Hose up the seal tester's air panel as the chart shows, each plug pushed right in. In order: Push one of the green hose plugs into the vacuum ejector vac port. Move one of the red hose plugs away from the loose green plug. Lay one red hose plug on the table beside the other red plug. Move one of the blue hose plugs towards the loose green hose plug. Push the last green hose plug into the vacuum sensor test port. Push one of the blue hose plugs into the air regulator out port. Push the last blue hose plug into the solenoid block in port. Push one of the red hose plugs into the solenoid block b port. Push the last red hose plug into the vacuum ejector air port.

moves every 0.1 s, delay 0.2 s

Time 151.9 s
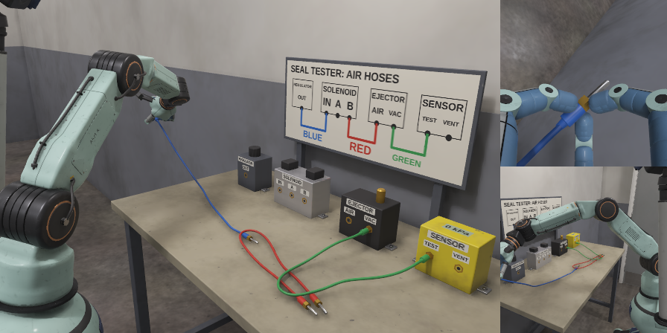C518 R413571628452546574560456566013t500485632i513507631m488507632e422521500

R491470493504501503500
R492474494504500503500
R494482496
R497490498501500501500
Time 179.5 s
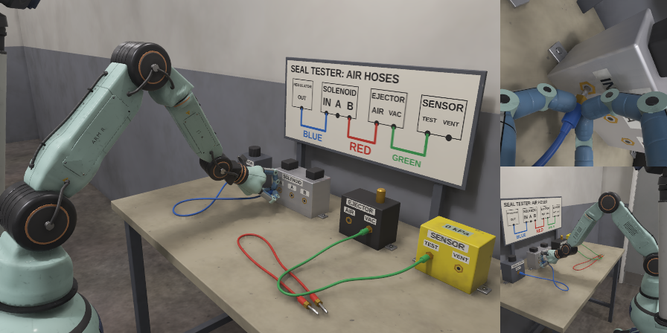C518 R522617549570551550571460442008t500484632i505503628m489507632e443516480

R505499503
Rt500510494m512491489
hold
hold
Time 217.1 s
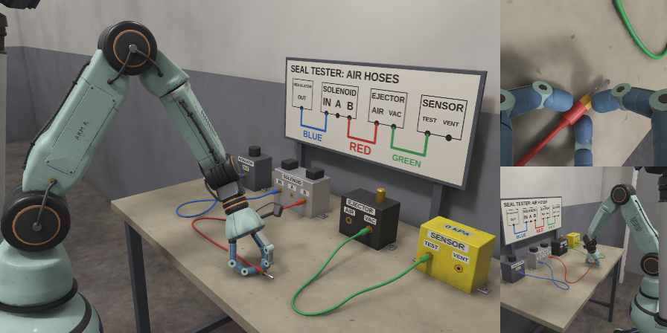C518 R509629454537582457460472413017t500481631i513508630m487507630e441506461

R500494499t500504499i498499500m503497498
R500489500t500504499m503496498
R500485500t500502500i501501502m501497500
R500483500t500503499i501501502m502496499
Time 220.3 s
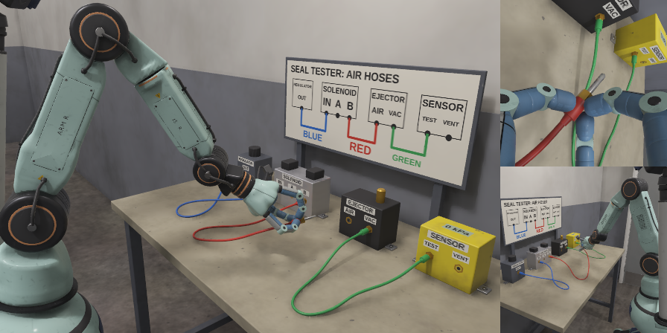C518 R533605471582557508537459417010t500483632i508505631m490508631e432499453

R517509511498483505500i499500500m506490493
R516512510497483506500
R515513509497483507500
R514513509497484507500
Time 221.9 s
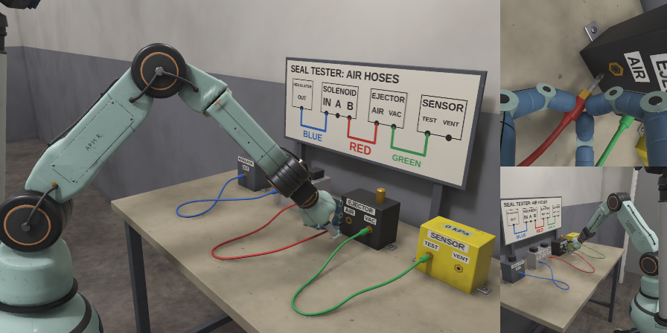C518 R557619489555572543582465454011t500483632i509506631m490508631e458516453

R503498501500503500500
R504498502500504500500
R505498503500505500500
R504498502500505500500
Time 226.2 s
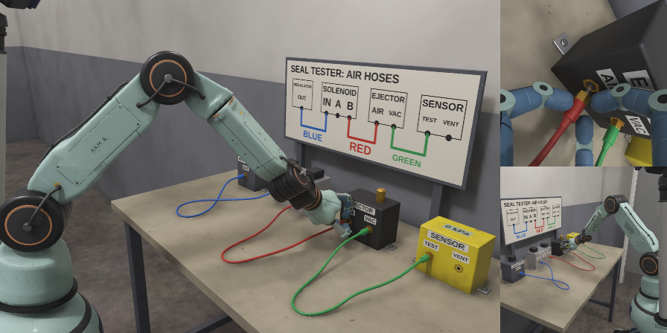C518 R564618494566562543573461444020t500481632i515509632m485509632e461520456

R491502494502496496500
R491502494502496496500
R493502495502497497500
R495501496502497497500
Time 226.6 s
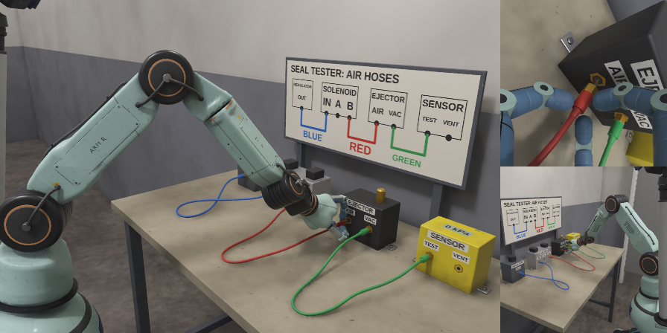C518 R561618492566557548574459447021t500481632i516509632m484509632e461519454

R497500499
R499500500
hold
Rt500505501i496498501m504498501
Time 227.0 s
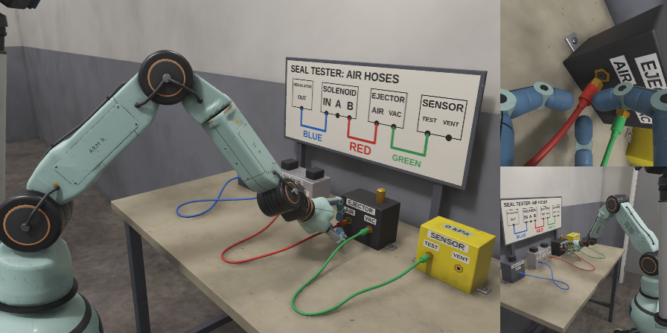C518 R559619491566554552574458448022t500481632i516509632m484509632e462519453

hold
Rt500505500i496498500m504498500
Rt500505500i495497500m505497500
Rt500505500i495497500m505497500
Rt500505500
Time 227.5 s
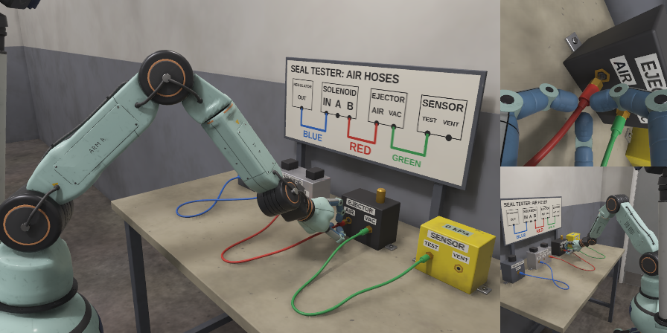C518 R559619490566554552574458448013t500486633i513507633m487508633e462519453

Rt500505499i500500499m505497499
Rt500501499m506496499
R502501501
R505501504t500505497i494497497m505497496
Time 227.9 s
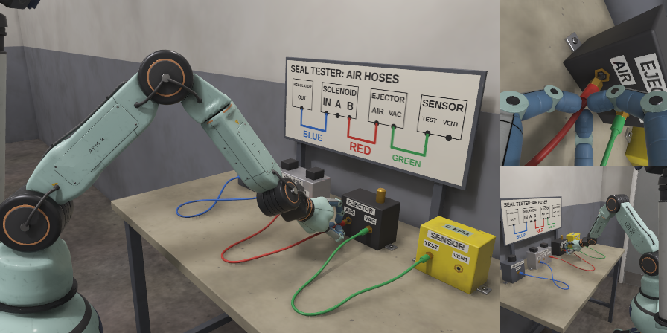C518 R559618490566554552574458448007t500489634i511507634m491506634e461519453

R508500506t500506496i494496497m506497495
R509501508
R511502509
R513502510
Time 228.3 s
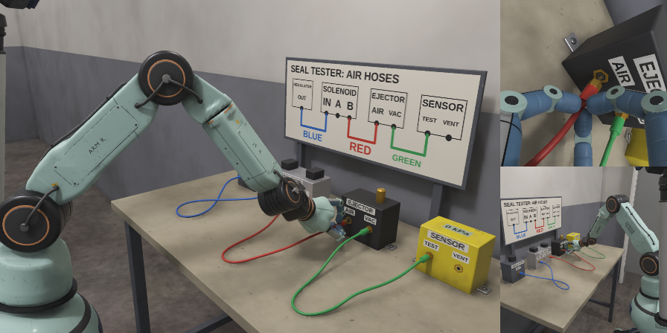C518 R560618491566554552574458448006t500489633i510506632m491504633e462520453

R513502511
R509502508
hold
hold
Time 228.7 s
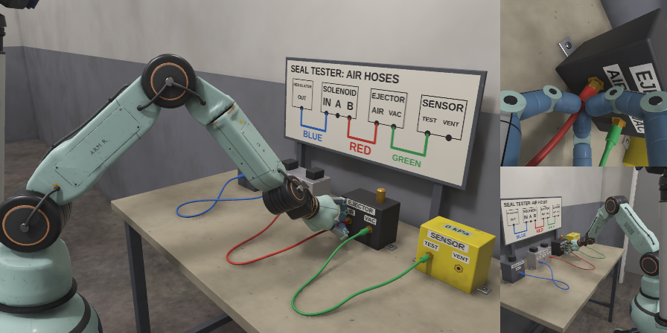C518 R563618493566554552574458448006t500488633i509506631m490504633e463521454

R502502502
R499502499
R498502499
R498502499
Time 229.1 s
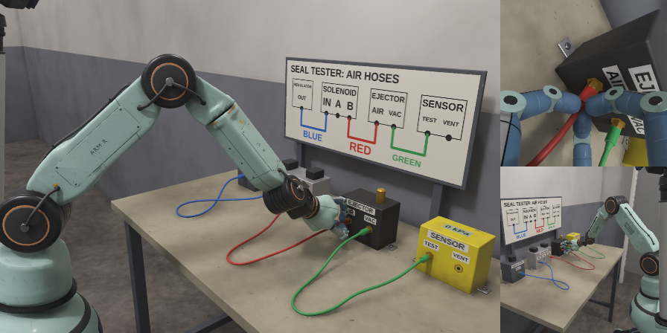C518 R563618493566554552574458448006t500488633i509506631m490504633e463521454

hold
hold
hold
Rt500503498i499499499m505498497
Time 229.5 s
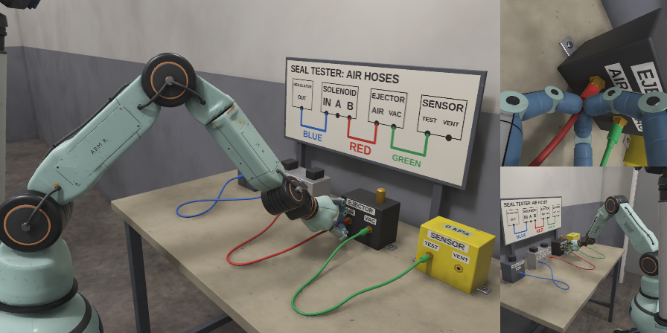C518 R562618492567554552574458448004t500490633i507504631m491505633e463520454

Rt500497499i504502500m499501498
Rt500491499i510506501m493505499
Rt500489501i511507502m491506500
Rt500491500m491505500
Rt500496500m495503501
Ri502501500m498501500
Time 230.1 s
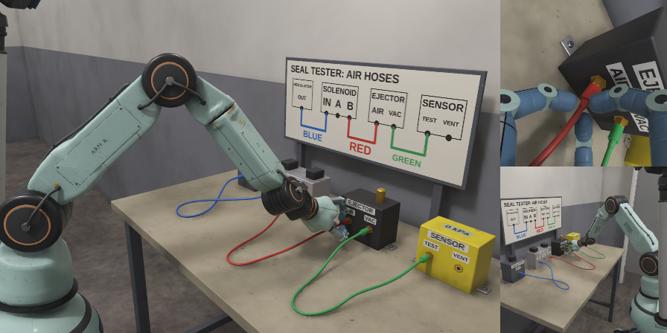C518 R562619492566554552574458448019t500482633i515509632m486508632e463521454

hold
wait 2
R497498498
R493494495
R489487492
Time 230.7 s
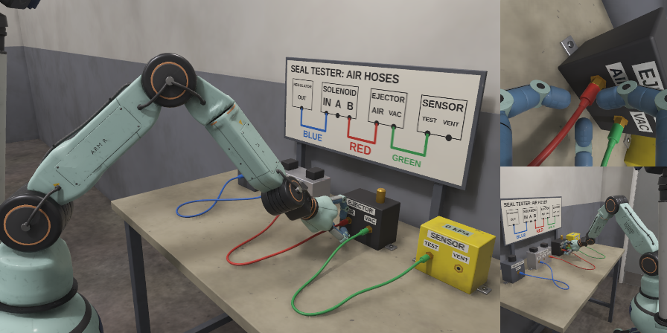C518 R562619492566554552574458448028t500478633i519511633m481511633e463520454

R486481489
R485470488
R484461487
R482456487
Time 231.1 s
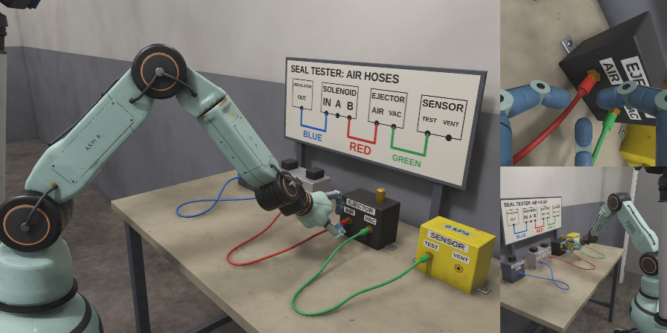C518 R557613489567554552574458448028t500478633i519511633m481511633e458515452

R481454486
R479454484
R477455482
R477458482500500501500
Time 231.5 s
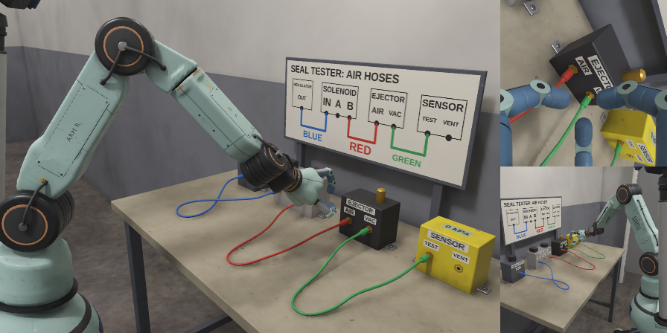C518 R549595483567554552574458448028t500478633i519511633m481511633e443504448

R479461483
R484471488
R490481492
R496491496
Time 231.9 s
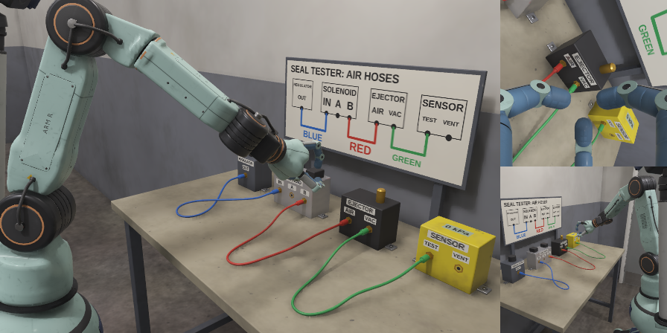C518 R541578476567554551574458448028t500478633i519511633m481511633e425495446

hold
hold
hold
hold
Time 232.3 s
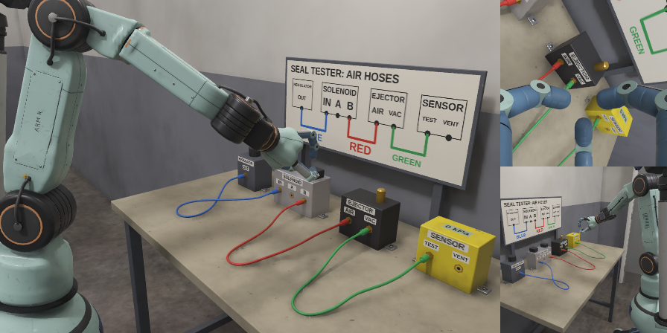C518 R537571473566554551574458448028t500478633i519511633m481511633e420494445

hold
hold
hold
hold
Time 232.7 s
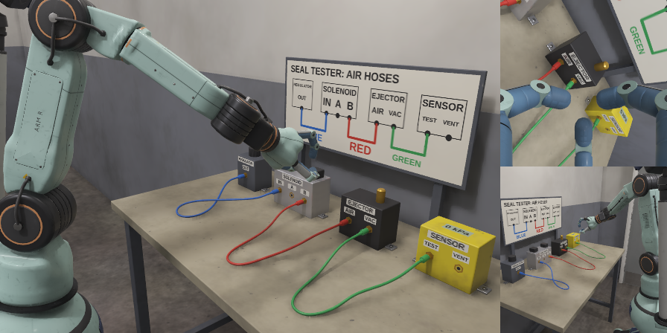C518 R537571473566554551575458448028t500478633i519511633m481511633e420494445

hold
hold
hold
hold
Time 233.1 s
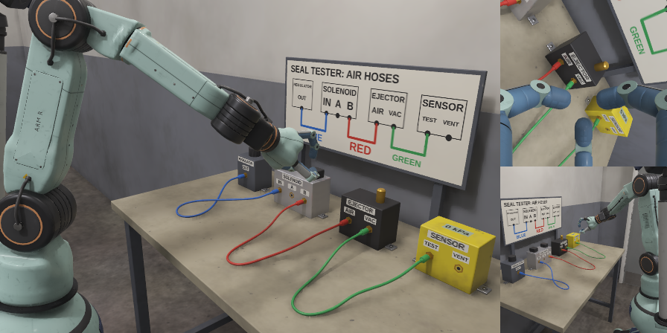C518 R537571473566554551575458448028t500478633i519511633m481511633e420494445

done
